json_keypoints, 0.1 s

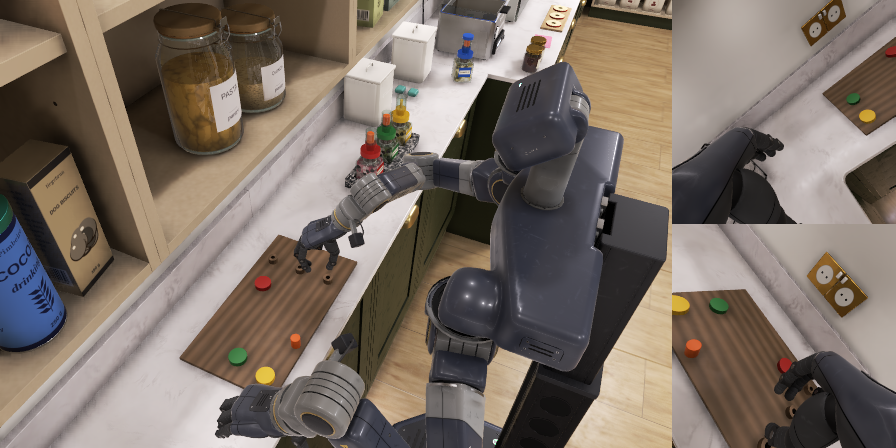R 451 8 119, 0 -1 -100, 91 41 0, 34, tips 15 22 125, 24 71 126, 6 72 126, -10 40 66, -22 39 60. L 299 458 259, 0 0 -100, -100 0 0, 96, tips 15 12 123, 21 -106 124, 4 -106 125, -13 -107 122, -28 -104 102. Base. Camera 37 760 1047, 32 -66 -68, -90 -44 0
{"right": {"points": [451.5, 9.0, 239.0, 426.7, -2.6, 119.1, 475.7, 19.3, 118.9], "thumb": [15.3, 22.5, 124.8], "index": [24.2, 70.8, 125.9], "middle": [6.0, 71.6, 125.5], "ring": [-10.2, 40.0, 66.1], "little": [-21.7, 38.7, 59.9]}, "left": {"points": [299.3, 458.0, 379.3, 241.0, 458.0, 259.4, 357.0, 458.0, 259.1], "thumb": [15.1, 12.0, 123.1], "index": [21.1, -105.7, 124.2], "middle": [4.0, -106.2, 125.3], "ring": [-12.5, -106.9, 121.5], "little": [-28.1, -104.4, 102.2]}, "base": [0.0, 0.0, 0.000]}

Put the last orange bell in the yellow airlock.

{"right": {"points": [444.9, 58.0, 226.2, 421.1, 46.0, 106.1, 469.0, 71.3, 106.3], "thumb": [15.4, 22.3, 124.8], "index": [24.2, 70.7, 126.0], "ring": [-10.3, 40.3, 65.4], "little": [-21.5, 38.7, 59.9]}, "left": {"points": [299.5, 458.1, 378.8, 241.0, 457.9, 259.0, 357.0, 457.9, 258.6]}}
